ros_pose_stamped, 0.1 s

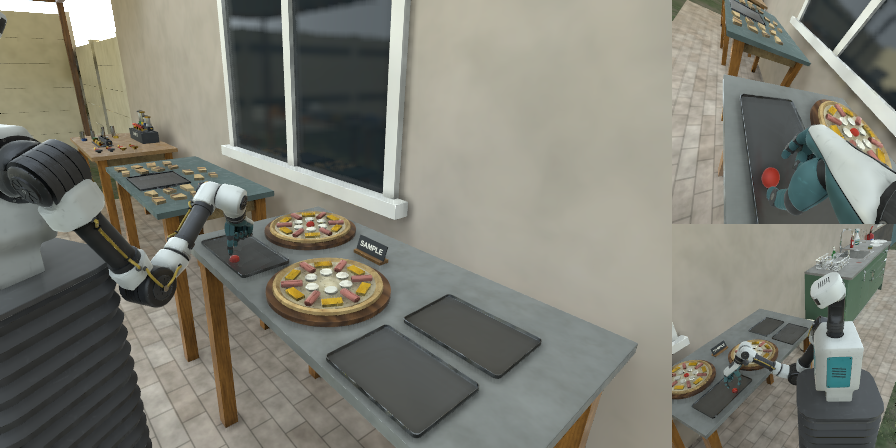R 516 -185 54, -5 12 -99, 93 36 0, 29, tips 16 16 125, 15 77 125, 6 43 74, -10 40 66, -21 39 59. Base. Camera -453 -925 585, 87 35 -36, 37 -93 0
pose: {position: {x: 0.5157, y: -0.1851, z: 0.0538}, orientation: {x: -0.565, y: -0.823, z: -0.036, w: 0.054}}
gripper: {position: 0.0288}
thumb: {thumb_x: 0.0156, thumb_y: 0.0163, thumb_z: 0.1246}
index: {index_x: 0.0153, index_y: 0.0766, index_z: 0.1255}
middle: {middle_x: 0.0064, middle_y: 0.0435, middle_z: 0.0739}
ring: {ring_x: -0.0101, ring_y: 0.0401, ring_z: 0.0659}
little: {little_x: -0.0212, little_y: 0.0395, little_z: 0.0594}
base: {forward: 0.0000, left: 0.0000, turn_left: 0.000}

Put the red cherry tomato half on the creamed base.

pose: {position: {x: 0.5160, y: -0.1852, z: 0.0321}, orientation: {x: -0.565, y: -0.823, z: -0.036, w: 0.054}}
gripper: {position: 0.0235}
thumb: {thumb_x: 0.0155, thumb_y: 0.0213, thumb_z: 0.1246}
index: {index_x: 0.0153, index_y: 0.0716, index_z: 0.1255}
middle: {middle_x: 0.0064, middle_y: 0.0435, middle_z: 0.0732}
ring: {ring_x: -0.0102, ring_y: 0.0401, ring_z: 0.0659}
little: {little_x: -0.0209, little_y: 0.0395, little_z: 0.0596}
